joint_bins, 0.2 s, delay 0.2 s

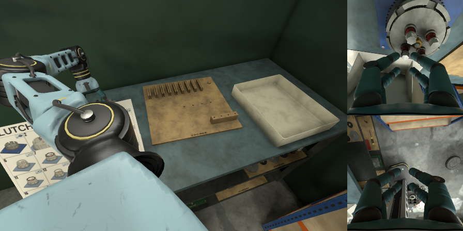R joints 95 64 -84 113 -84 98 -23, 434 -258 274, 0 0 -100, -30 -95 0, 15, tips 19 -16 131, 19 15 131, -19 16 131, -19 -16 131. L joints 90 119 -113 59 -68 91 -65, 68 673 121, -1 -39 -92, 100 -1 0, 21, tips 19 18 131, 19 -19 131, -19 -18 131, -19 18 131. Torso joints 743. Base. Head 58 49. Camera 93 69 640, 34 56 -75, 85 -52 0

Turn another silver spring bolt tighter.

128 128 128 128 128 128 128 34 128 128 128 128 128 128 128 128 128 128 128 128 126 150 132 153 133 98 199 46 128 128 128 128 128 128 128 128 128 128 128 128 128 128 128 128 128 128
